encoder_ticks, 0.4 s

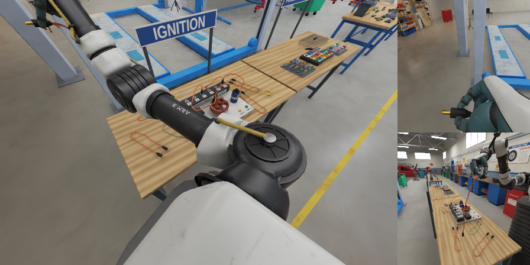R joints 82 1 64 13 -95 45, 702 -168 603, 26 59 -77, 91 -41 0, 4, tips 14 33 124, 19 58 126, 7 45 63, -10 43 55, -22 42 51. Torso joints 445. Base. Head -52 55. Camera 38 -60 736, 35 -45 -82, -79 -61 0
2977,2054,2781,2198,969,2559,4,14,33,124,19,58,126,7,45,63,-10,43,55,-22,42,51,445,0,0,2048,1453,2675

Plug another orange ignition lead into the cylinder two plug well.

2978,2054,2780,2198,969,2558,0,19,50,118,19,39,119,7,45,63,-10,44,56,-22,42,51,445,0,0,2048,1453,2675
